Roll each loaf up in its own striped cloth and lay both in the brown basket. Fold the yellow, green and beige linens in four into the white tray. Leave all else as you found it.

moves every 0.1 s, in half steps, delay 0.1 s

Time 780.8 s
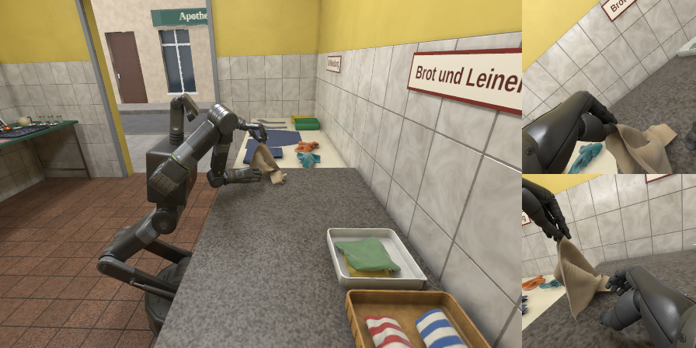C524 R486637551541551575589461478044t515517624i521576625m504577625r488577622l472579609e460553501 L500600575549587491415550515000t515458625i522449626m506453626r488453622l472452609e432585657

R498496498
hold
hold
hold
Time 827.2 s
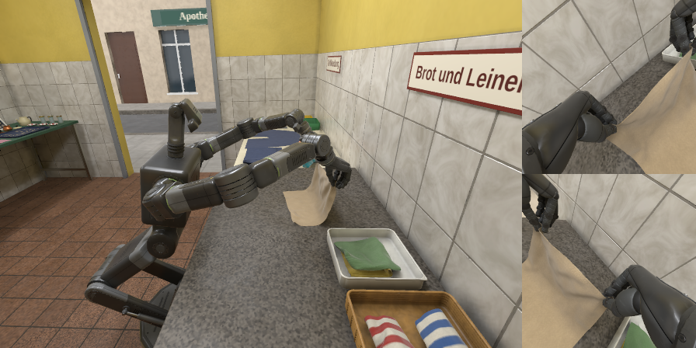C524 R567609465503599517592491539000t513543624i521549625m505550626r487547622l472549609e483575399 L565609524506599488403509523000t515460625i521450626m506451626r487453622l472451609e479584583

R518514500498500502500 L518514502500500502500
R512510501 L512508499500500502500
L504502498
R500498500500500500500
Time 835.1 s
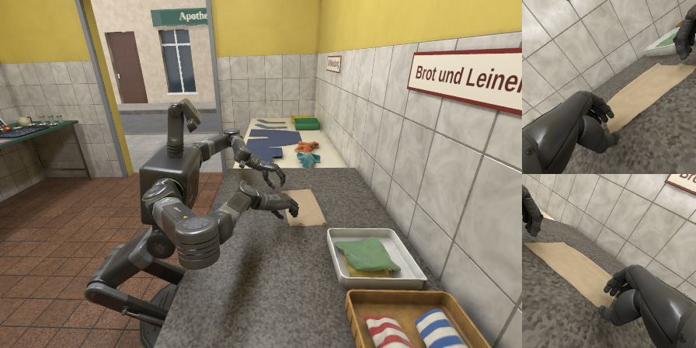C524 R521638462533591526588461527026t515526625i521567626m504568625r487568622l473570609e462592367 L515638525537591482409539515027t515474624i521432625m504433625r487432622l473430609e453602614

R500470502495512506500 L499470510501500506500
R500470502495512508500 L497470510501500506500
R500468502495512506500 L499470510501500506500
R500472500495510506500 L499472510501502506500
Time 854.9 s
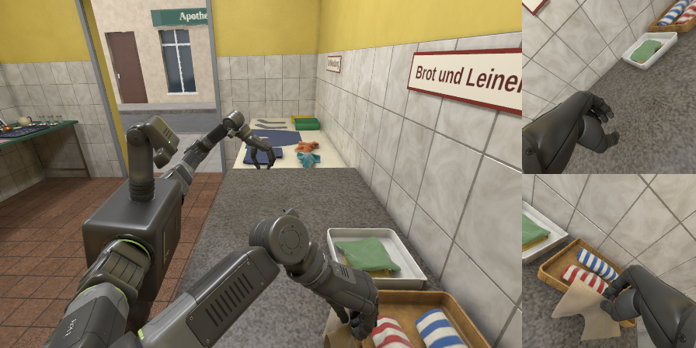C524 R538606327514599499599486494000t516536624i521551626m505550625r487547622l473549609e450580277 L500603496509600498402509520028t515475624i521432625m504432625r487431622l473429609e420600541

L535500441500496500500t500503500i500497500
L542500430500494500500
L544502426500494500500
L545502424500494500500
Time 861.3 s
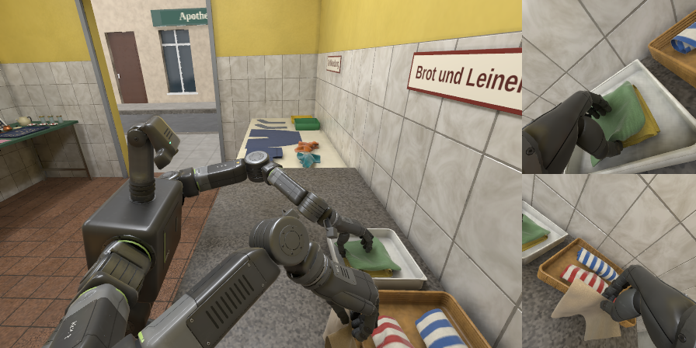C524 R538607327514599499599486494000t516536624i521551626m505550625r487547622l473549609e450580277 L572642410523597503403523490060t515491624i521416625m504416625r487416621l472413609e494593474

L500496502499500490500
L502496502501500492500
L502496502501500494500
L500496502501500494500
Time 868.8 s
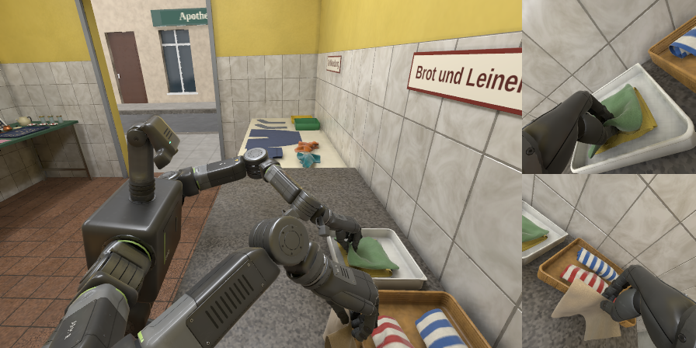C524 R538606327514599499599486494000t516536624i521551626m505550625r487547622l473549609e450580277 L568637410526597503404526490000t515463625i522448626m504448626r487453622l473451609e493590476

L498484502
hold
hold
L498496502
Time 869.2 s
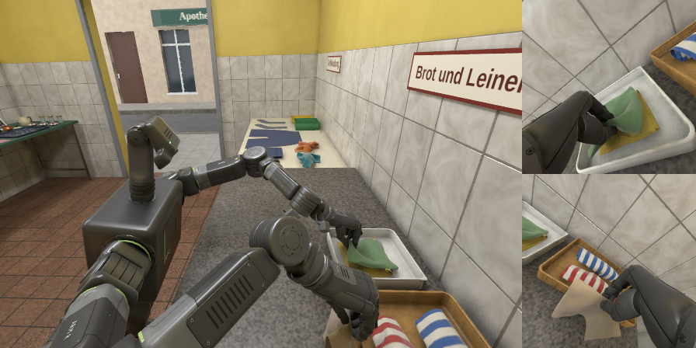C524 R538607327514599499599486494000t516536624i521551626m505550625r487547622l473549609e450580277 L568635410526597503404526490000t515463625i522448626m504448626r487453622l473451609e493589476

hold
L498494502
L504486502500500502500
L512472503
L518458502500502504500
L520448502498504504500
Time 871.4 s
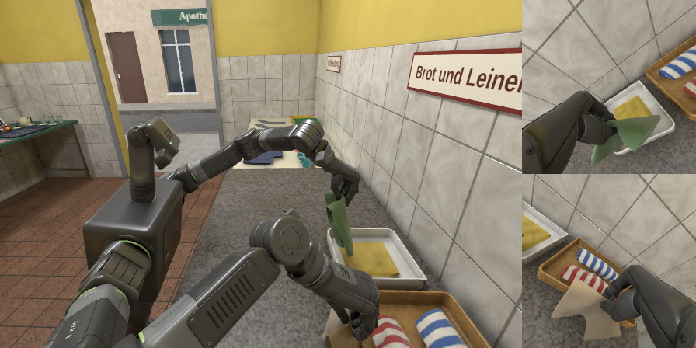C524 R538606327514599499599486494000t516536624i521551626m505550625r487547622l473549609e450581277 L554595410502600500400502500000t515462625i522448626m504448626r487453622l473451609e486570475

L441510504499504512500
L445518504499502512500e496500520
L451524505501502512500e496500516
L457524503501502510500
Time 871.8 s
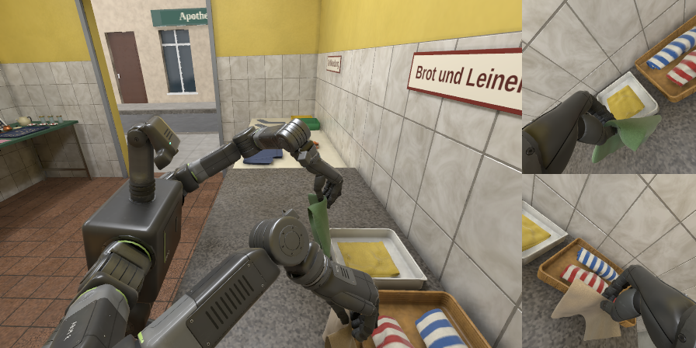C524 R538607327514599499599486494000t516536624i521551626m505550625r487547622l473549609e450581277 L542598410495600500400495502000t515462625i522448626m504448626r487453622l473451609e485570480

L470522503
L478516502499500506500
L488508503
hold
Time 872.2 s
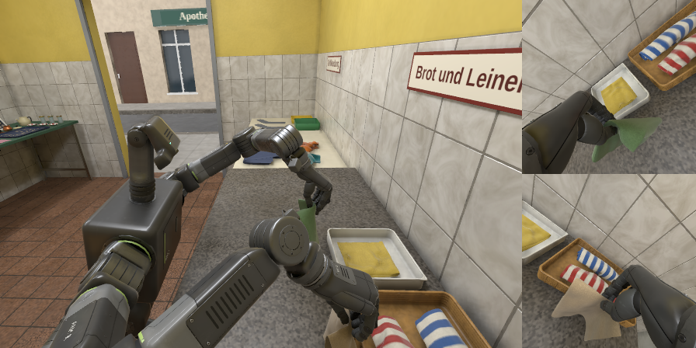C524 R538606327514599499599486494000t516536624i521551626m505550625r487547622l473549609e450581277 L536603410489599500401489503000t515462625i522448626m504448626r487453622l473451609e485571482

hold
hold
hold
hold
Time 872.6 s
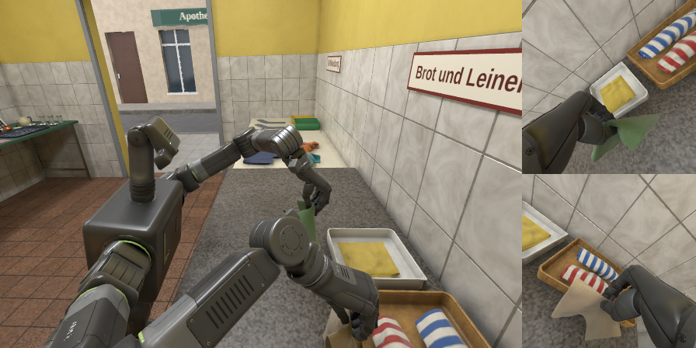C524 R538607327514599499599486494000t516536624i521551626m505550625r487547622l473549609e450581277 L536603410489599500401489503000t515462625i522448626m504448626r487453622l473451609e485571482

hold
hold
hold
hold
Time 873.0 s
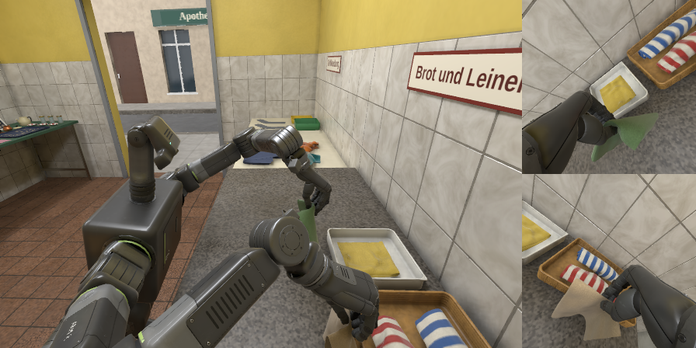C524 R538607327514599499599486494000t516536624i521551626m505550625r487547622l473549609e450581277 L536603410489599500401489503000t515462625i522448626m504448626r487453622l473451609e485571482

hold
hold
hold
hold
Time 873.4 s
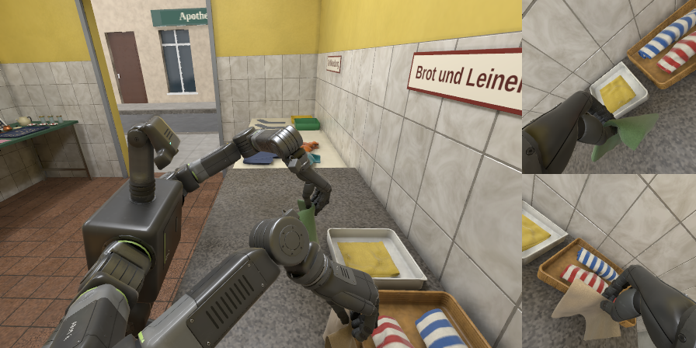C524 R538607327514599499599486494000t516536624i521551626m505550625r487547622l473549609e450581277 L536603410489599500401489503000t515462625i522448626m504448626r487453622l473451609e485571482

hold
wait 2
L498498502
L504504500
L512514501500500502500
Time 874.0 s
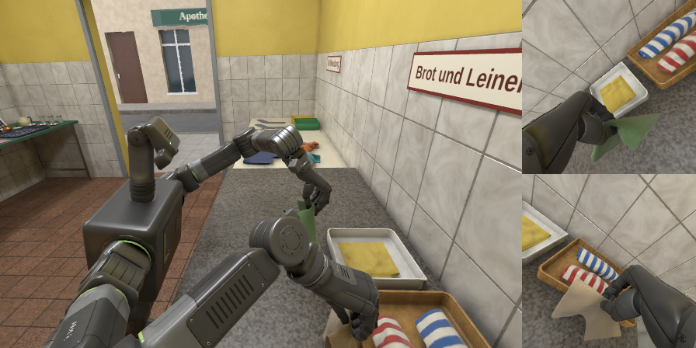C524 R538606327514599499599486494000t516536624i521551626m505550625r487547622l473549609e450581277 L537603410489599500401489503000t515462625i522448626m504448626r487453622l473451609e485572482

L520522500502500504500
L528528501501502506500
L530528499499502506500
L532528500499500506500
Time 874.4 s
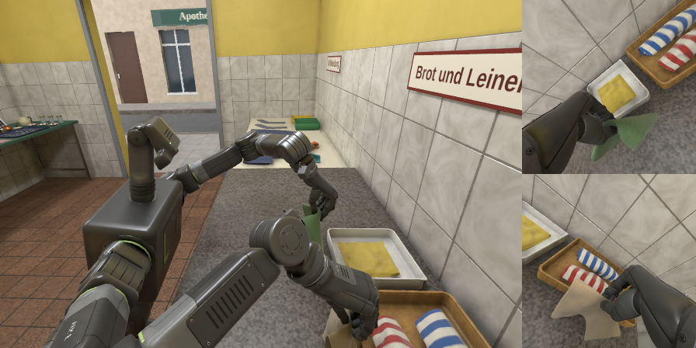C524 R538607327514599499599486494000t516536624i521551626m505550625r487547622l473549609e450581277 L542609410485599501401485504000t515462625i522448626m504448626r487453622l473451609e488575479

L530526501500500504500
L530526499500500504500
L532526502
L534524500500500502500
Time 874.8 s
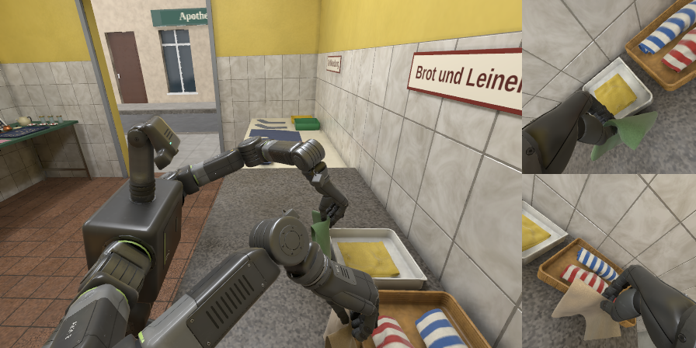C524 R538607327514599499599486494000t516536624i521551626m505550625r487547622l473549609e450581277 L549615409482598501402482504000t515462625i522448626m504448626r487453622l473451609e490580475

L534524500500500502500
L534522500500500502500
L534520500e507508471
L536520500500500500500
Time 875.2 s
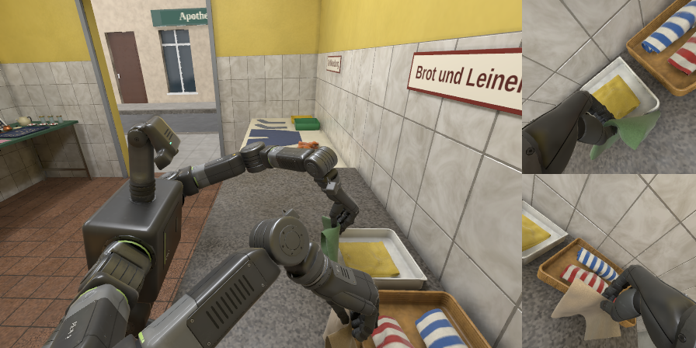C524 R538606327514599499599486494000t516536624i521551626m505550625r487547622l473549609e450581277 L557621409480598501402479504000t515462625i522448626m504448626r487453622l473451609e492583470

L536518500
L536520502500500498500
L536518502500500496500
L534518500
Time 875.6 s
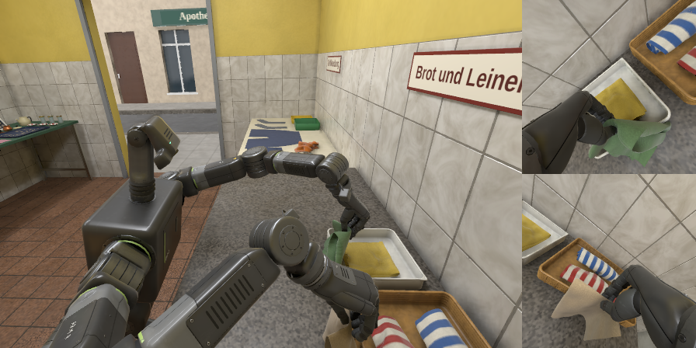C524 R538607327514599499599486494000t516536624i521551626m505550625r487547622l473549609e450581277 L566625409480598501402480504000t515462625i522448626m504448626r487453622l473451609e494586463

L534514500498500496500
L530512501
L522508500
L514506502500500498500
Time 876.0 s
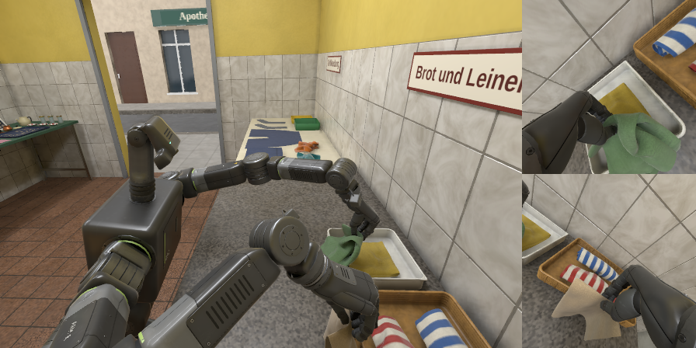C524 R538607327514599499599486494000t516536624i521551626m505550625r487547622l473549609e450580277 L573628409482598500402482504000t515462625i522448626m504448626r487453622l473451609e494589457

L506502503
L502498502500500498500
hold
L496498502
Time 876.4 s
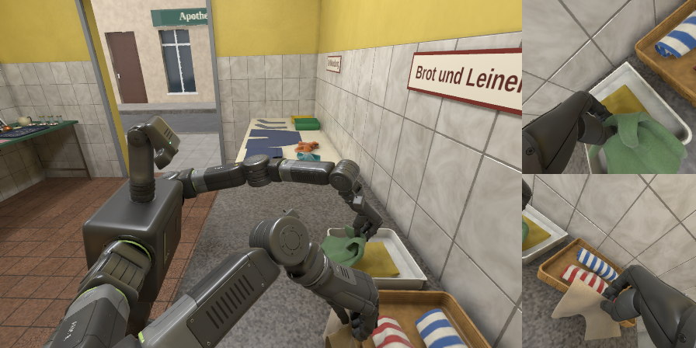C524 R538606327514599499599486494000t516536624i521551626m505550625r487547622l473549609e450580277 L574629409482598501402482504000t515462625i522448626m504448626r487453622l473451609e494589455

hold
hold
hold
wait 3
L506498503500500498500
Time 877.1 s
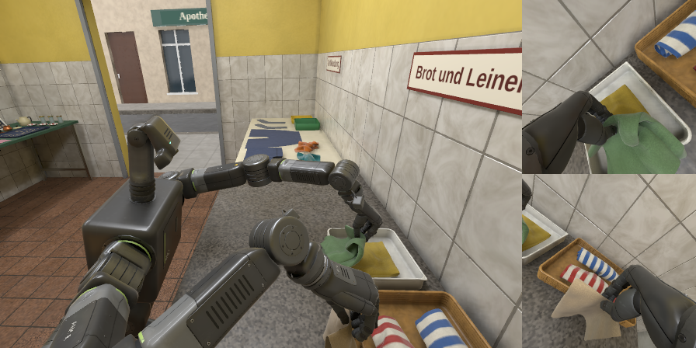C524 R538607327514599499599486494000t516536624i521551626m505550625r487547622l473549609e450580277 L574629409483598501402483504000t515462625i522448626m504448626r487453622l473451609e494589456

L514500504501500494500
L520502502499500492500
L524504503499498490500
L526506503499498488500
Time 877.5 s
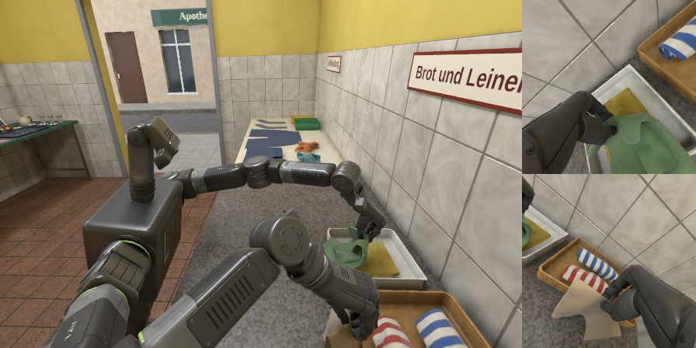C524 R538607327514599499599486494000t516536624i521551626m505550625r487547622l473549609e450580277 L578630409488599501401488503000t515462625i522448626m504448626r487453622l473451609e494590453

L526508503499500488500
L526508503499500488500
L524510503499500488500
L522510504499500488500
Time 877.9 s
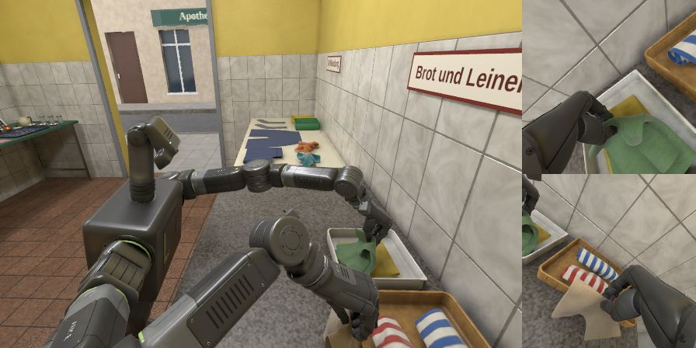C524 R538607327514599499599486494000t516536624i521551626m505550625r487547622l473549609e450580277 L585632409496600500400496503000t515462625i522448626m504448626r487453622l473451609e495593451

L522510504499500488500
L520512504499500488500
L518516504499500488500
L515518506499500490500
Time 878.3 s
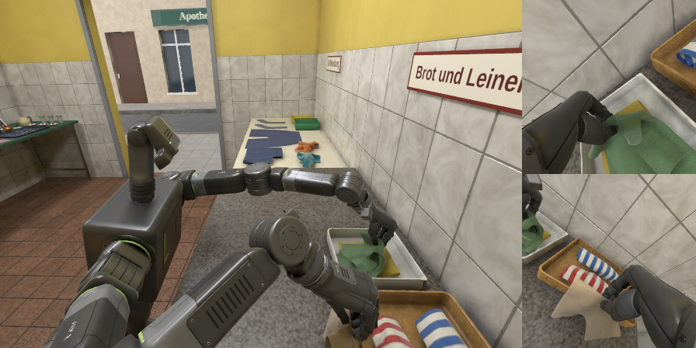C524 R538607327514599499599486494000t516536624i521551626m505550625r487547622l473549609e450580277 L590636409505600500400505503000t515462625i522448626m504448626r487453622l473451609e495596450

L512518503499500494500
L508514503498500496500
L504510502498500496500
L500504504
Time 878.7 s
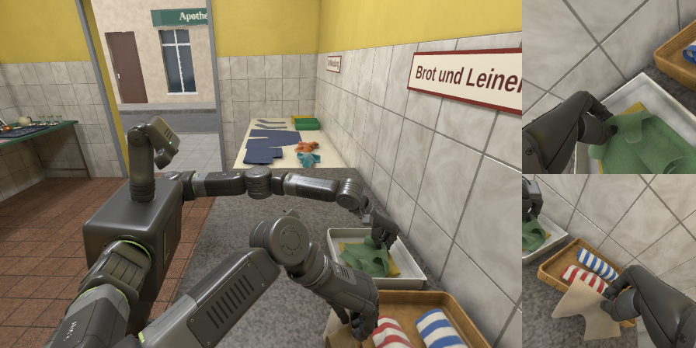C524 R538607327514599499599486494000t516536624i521551626m505550625r487547622l473549609e450580277 L593639410508600499400508503000t515462625i522448626m504448626r487453622l473451609e495598450

hold
hold
hold
hold
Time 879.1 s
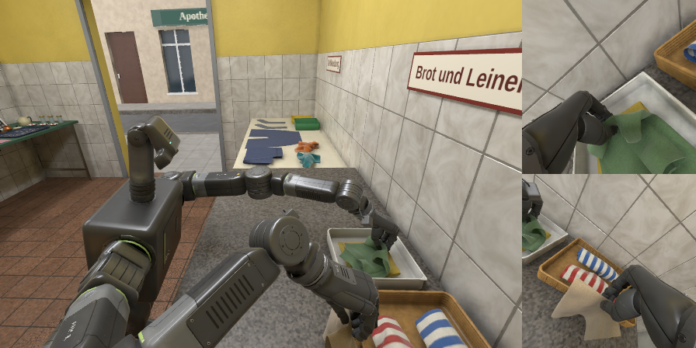C524 R538607327514599499599486494000t516536624i521551626m505550625r487547622l473549609e450580277 L593640410509600499400509503000t515462625i522448626m504448626r487453622l473451609e495598450

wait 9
L488484503
L478470502502500502500e498476518
L468452502
L462444500500500504500
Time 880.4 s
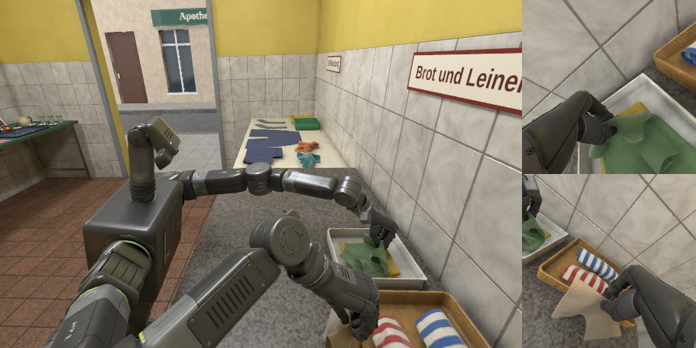C524 R538607327514599499599486494000t516536624i521551626m505550625r487547622l473549609e450581277 L589634410508600500400508503000t515462625i522448626m504448626r487453622l473451609e495594455

L458440501500500504500
L458440501500500504500
L458438501500500504500
L460438500
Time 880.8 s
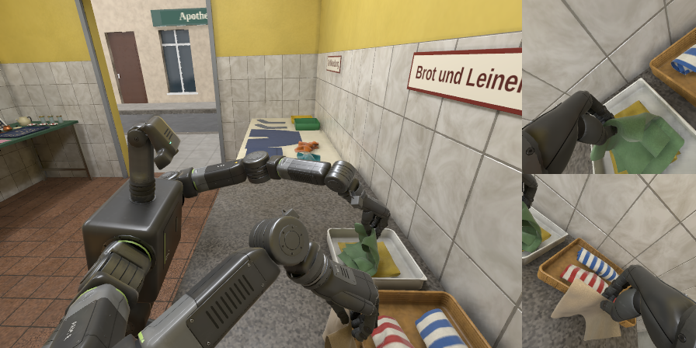C524 R538607327514599499599486494000t516536624i521551626m505550625r487547622l473549609e450581277 L581622409505600500400505503000t515462625i522448626m504448626r487453622l473451609e494586462

L458440499
L458440501500500502500e489460513
L458440501
L455442503
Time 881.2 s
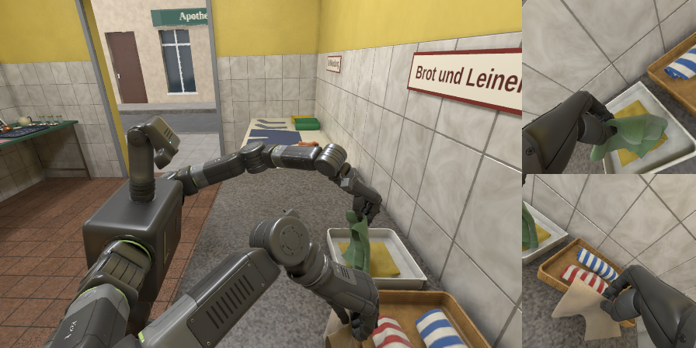C524 R538606327514599499599486494000t516536624i521551626m505550625r487547622l473549609e450580277 L573609409504600500400504503000t515462625i522448626m504448626r487453622l473451609e491578466

L455446511500502500500
L455448523500502496500
L458456538500502496500
L461462548500504496500
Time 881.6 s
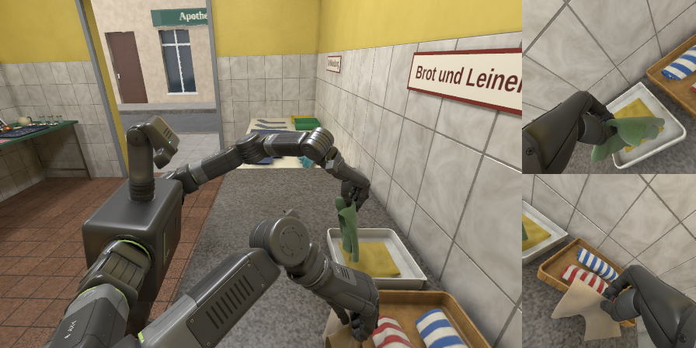C524 R538607327514599499599486494000t516536624i521551626m505550625r487547622l473549609e450580277 L564599413507600500400507504000t515462625i522448626m504448626r487453622l473451609e488573475

L464468556498504496500e477488566
L465476561499504494500e474492570
L465486563e472498569
L463492562500502496500
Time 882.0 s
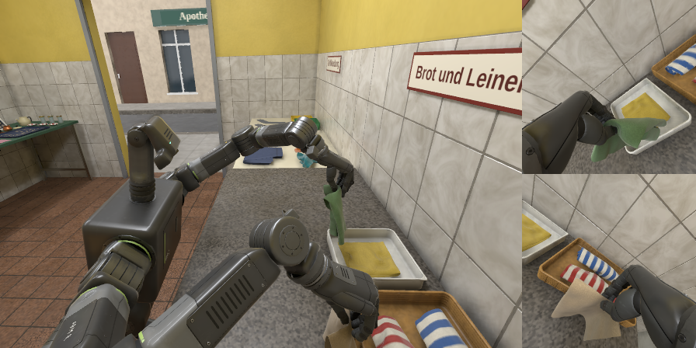C524 R538606327514599499599486494000t516536624i521551626m505550625r487547622l473549609e450580277 L556594425511599500401511507000t515462625i522448626m504448626r487453622l473451609e482571490

L463498562500502496500
L463498564498502496500
L465498565498502496500
L465498565500502496500
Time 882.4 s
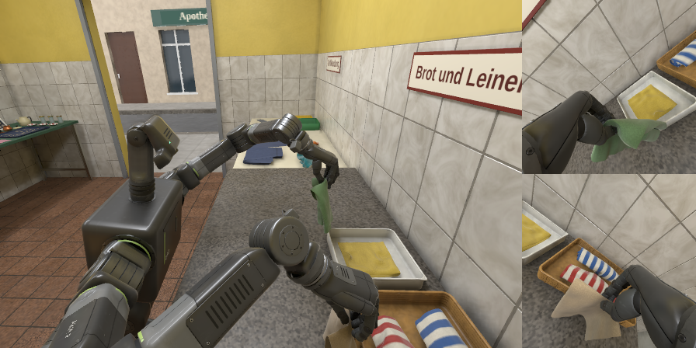C524 R538607327514599499599486494000t516536624i521551626m505550625r487547622l473549609e450580277 L549594438514599499401514508000t515462625i522448626m504448626r487453622l473451609e475574504

L467498565500502496500e459514560
L467498565498502496500e458510554
L467498565498502498500
L469500567500504498500
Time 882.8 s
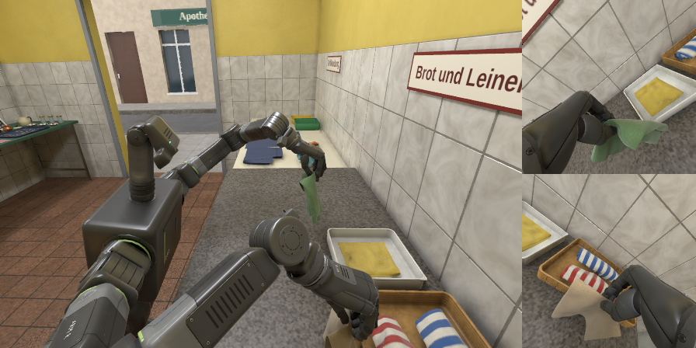C524 R538606327514599499599486494000t516536624i521551626m505550625r487547622l473549609e450580277 L542594452517598498402517509000t515462625i522448626m504448626r487453622l473451609e466577516

L470500567500504496500
L471500565500502496500
L471500565498502496500
L473500565
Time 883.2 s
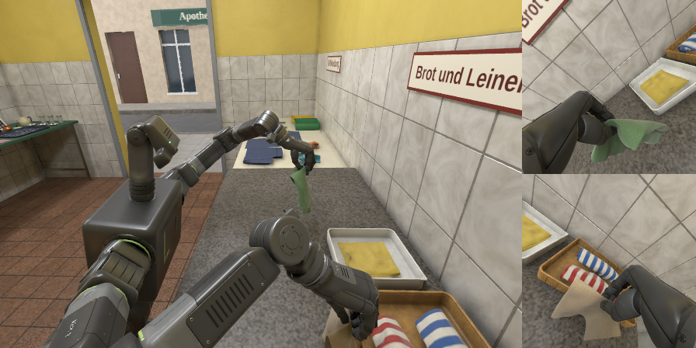C524 R538606327514599499599486494000t516536624i521551626m505550625r487547622l473549609e450580277 L536594466520598498403520511000t515462625i522448626m504448626r487453622l473451609e456582526

L474500568500502498500
L475500566500502496500
L477500562500502496500e451520529
L480500554e457518523
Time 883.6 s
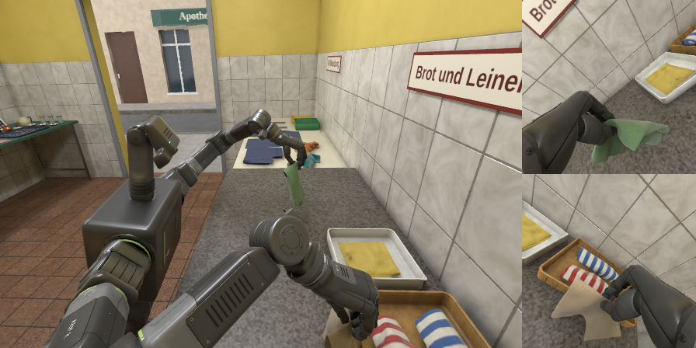C524 R538606327514599499599486494000t516536624i521551626m505550625r487547622l473549609e450580277 L531595480523597497403523513000t515462625i522448626m504448626r487453622l473451609e445588534

L485500543500500498500e466512516
L491500531500500498500
L494498515
hold
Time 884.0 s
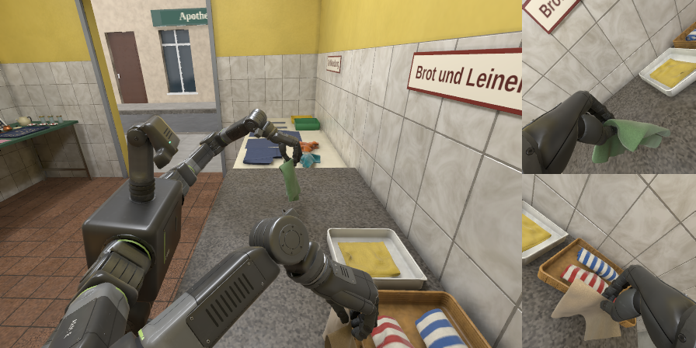C524 R538606327514599499599486494000t516536624i521551626m505550625r487547622l473549609e450581277 L529595487524597497404524513000t515462625i522448626m504448626r487453622l473451609e440590536

hold
hold
hold
hold
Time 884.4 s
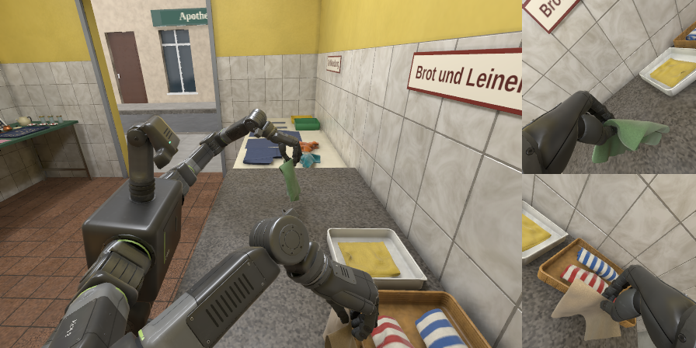C524 R538606327514599499599486494000t516536624i521551626m505550625r487547622l473549609e450580277 L529595486524597497404524513000t515462625i522448626m504448626r487453622l473451609e440590536

L498496498
hold
hold
L498498500
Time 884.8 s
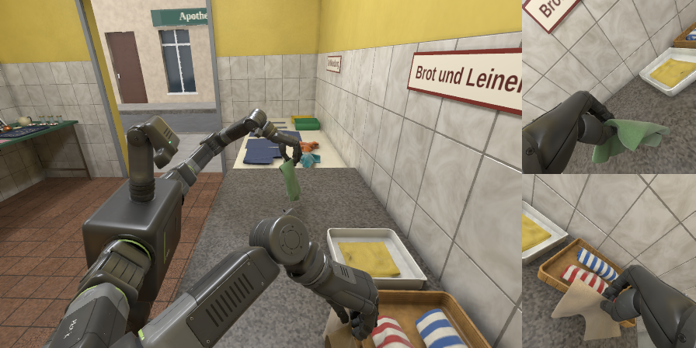C524 R538606327514599499599486494000t516536624i521551626m505550625r487547622l473549609e450580277 L529595486524597497404524513000t515462625i522448626m504448626r487453622l473451609e440590536

hold
hold
R494496513
R493494527500500502500
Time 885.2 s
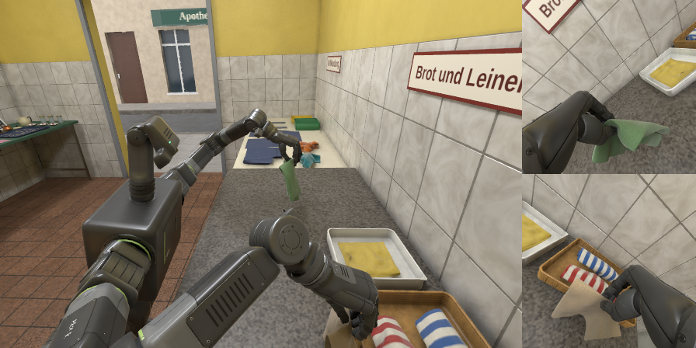C524 R538606328514599499599486494000t516536624i521551626m505550625r487547622l473549609e450580277 L529595486524597497404524513000t515462625i522448626m504448626r487453622l473451609e440590536

R489494543
R488494553500500502500
R488492557500498502500
R488492557502498504500
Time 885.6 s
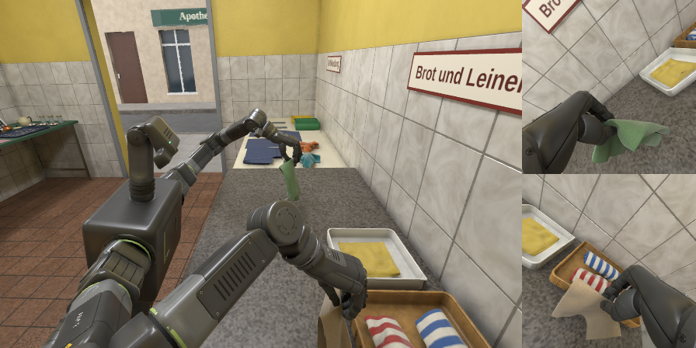C524 R536605338512599499599487494000t516536624i521551626m505550625r487547622l473549609e455576281 L529595486524597497404524513000t515462625i522448626m504448626r487453622l473451609e440590536

R488492557e523468529
R490494557502500502500
R489494559500500502500
R492496557500500504500
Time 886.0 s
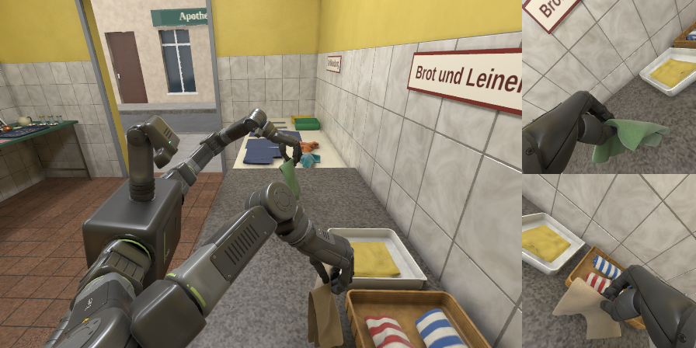C524 R534604351510599499599490494000t516536624i521551626m505550625r487547622l473549609e460570287 L529595486524597497404524513000t515462625i522448626m504448626r487453622l473451609e440590536

R492496557
R494496558502498504500
R494496558
R496496556502500502500
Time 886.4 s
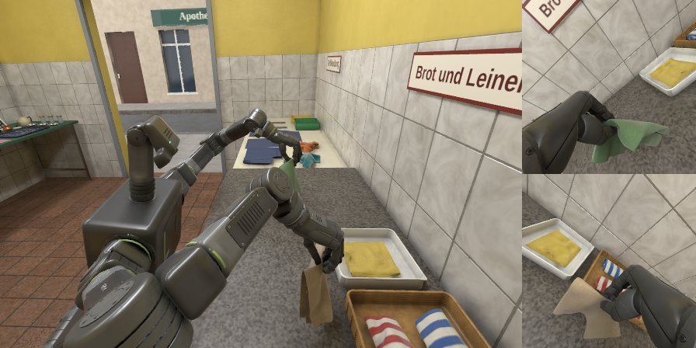C524 R533604363507600499600493495000t516536624i521551626m505550625r487547622l473549609e466565295 L529595486524597497404524513000t515462625i522448626m504448626r487453622l473451609e440590536

R496498558502500502500e525474547
R498498558500498504500
R498498558
R498498556502500502500
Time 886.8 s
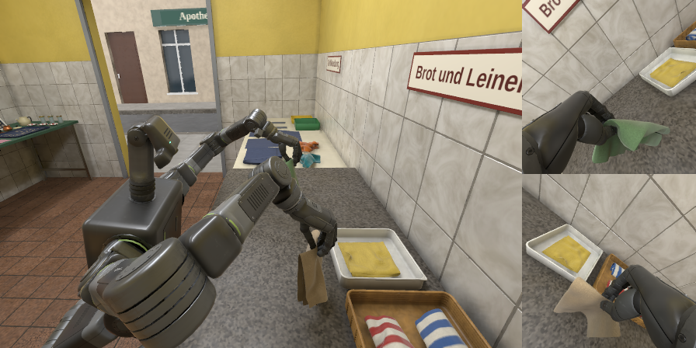C524 R532604376505600499600495496000t516536624i521551626m505550625r487547622l473549609e471561305 L529595486524597497404524513000t515462625i522448626m504448626r487453622l473451609e440590536

R498500554502500502500
R498500556502498504500
R500500556
R500500556500500502500
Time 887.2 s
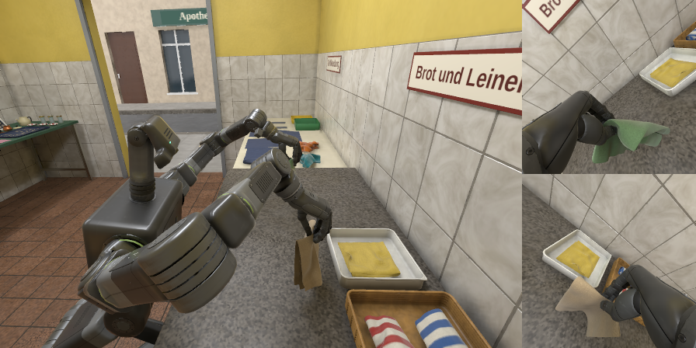C524 R532605389503600500600497496000t516536624i521551626m505550625r487547622l473549609e477558315 L529595486524597497404524513000t515462625i522448626m504448626r487453622l473451609e440590536

R500500556500500502500
R500502556502498504500e518492554
R504506555501498506500e518494556
R512510552501500506500
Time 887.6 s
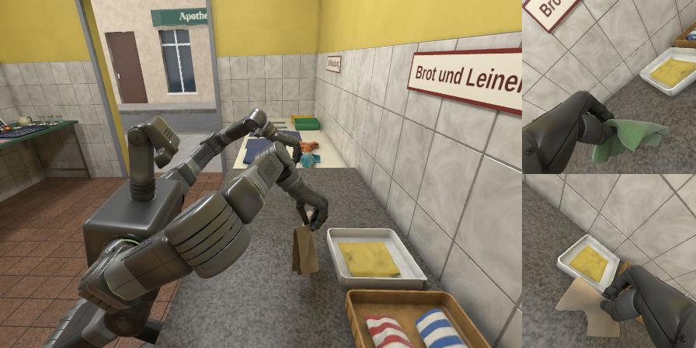C524 R533606401499600500600501497000t516536624i521551626m505550625r487547622l473549609e481557327 L529595487524597497404524513000t515462625i522448626m504448626r487453622l473451609e440590536

R524516541501500506500
R533522530501500506500
R541526515501500508500
R546528505501500508500
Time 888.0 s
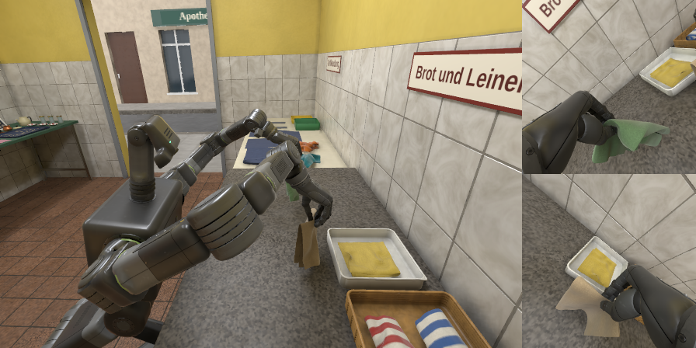C524 R540610409494600500600506496000t516535624i521551626m505550625r487547622l473549609e486561336 L529595487524597497404524513000t515462625i522448626m504448626r487453622l473451609e440590536

R548528499501500506500
R551528498502500504500
R551528498
R549528497500500500500
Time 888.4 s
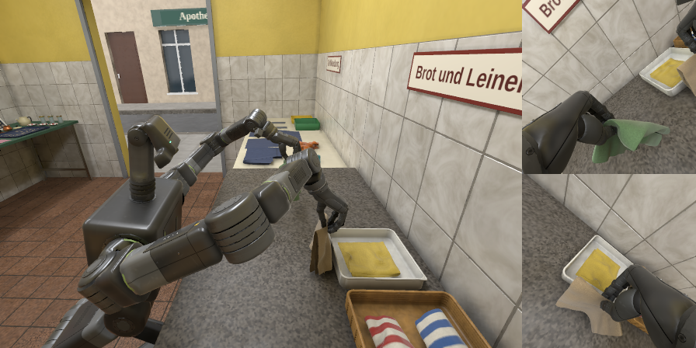C524 R551617409489599501599511496000t516535624i521551626m505550625r487547622l473549609e490567340 L529595486524597497404524513000t515462625i522448626m504448626r487453622l473451609e440590536

R548526499
R548526499
R549524497500500498500
R551522496500500496500
